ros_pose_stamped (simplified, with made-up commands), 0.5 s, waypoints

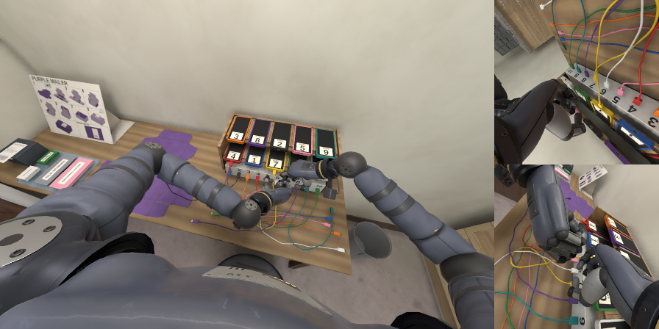R 444 -76 136, -4 7 -100, 30 95 5, 7, tips 18 31 106, 18 64 107, 6 43 74, -10 40 65, -21 39 59. L 436 -12 164, 96 13 -27, -1 91 42, 8, tips 17 -30 107, 18 -63 108, 7 -43 74, -10 -40 66, -21 -39 59. Base. Head 14 55. Camera 119 18 690, 56 14 -82, 24 -97 0
right_pose: {position: {x: 0.4442, y: -0.0762, z: 0.1356}, orientation: {x: -0.151, y: -0.988, z: -0.031, w: 0.025}}
right_gripper: {position: 0.0074}
right_thumb: {thumb_x: 0.0177, thumb_y: 0.0311, thumb_z: 0.1057}
right_index: {index_x: 0.0177, index_y: 0.0636, index_z: 0.1071}
right_middle: {middle_x: 0.0064, middle_y: 0.0435, middle_z: 0.0736}
right_ring: {ring_x: -0.0100, ring_y: 0.0403, ring_z: 0.0655}
right_little: {little_x: -0.0214, little_y: 0.0392, little_z: 0.0594}
left_pose: {position: {x: 0.4360, y: -0.0125, z: 0.1640}, orientation: {x: 0.126, y: 0.785, z: 0.175, w: 0.580}}
left_gripper: {position: 0.0078}
left_thumb: {thumb_x: 0.0175, thumb_y: -0.0303, thumb_z: 0.1069}
left_index: {index_x: 0.0179, index_y: -0.0631, index_z: 0.1080}
left_middle: {middle_x: 0.0066, middle_y: -0.0432, middle_z: 0.0741}
left_ring: {ring_x: -0.0100, ring_y: -0.0402, ring_z: 0.0661}
left_little: {little_x: -0.0211, little_y: -0.0390, little_z: 0.0592}
base: {forward: 0.0000, left: 0.0000, turn_left: 0.000}
head: {pan: 0.241, tilt: 0.960}

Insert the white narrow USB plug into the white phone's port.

right_pose: {position: {x: 0.3916, y: -0.1435, z: 0.1188}, orientation: {x: -0.325, y: -0.945, z: -0.035, w: 0.013}}
right_gripper: {position: 0.0096}
right_thumb: {thumb_x: 0.0176, thumb_y: 0.0294, thumb_z: 0.1062}
right_index: {index_x: 0.0172, index_y: 0.0648, index_z: 0.1075}
right_middle: {middle_x: 0.0063, middle_y: 0.0435, middle_z: 0.0740}
right_ring: {ring_x: -0.0100, ring_y: 0.0405, ring_z: 0.0660}
right_little: {little_x: -0.0211, little_y: 0.0393, little_z: 0.0599}
left_pose: {position: {x: 0.4399, y: -0.0328, z: 0.1792}, orientation: {x: 0.125, y: 0.785, z: 0.176, w: 0.580}}
left_gripper: {position: 0.0012}
left_thumb: {thumb_x: 0.0174, thumb_y: -0.0321, thumb_z: 0.1063}
left_index: {index_x: 0.0181, index_y: -0.0597, index_z: 0.1072}
left_middle: {middle_x: 0.0059, middle_y: -0.0440, middle_z: 0.0737}
left_ring: {ring_x: -0.0100, ring_y: -0.0395, ring_z: 0.0657}
left_little: {little_x: -0.0211, little_y: -0.0390, little_z: 0.0602}
head: {pan: 0.243, tilt: 0.959}
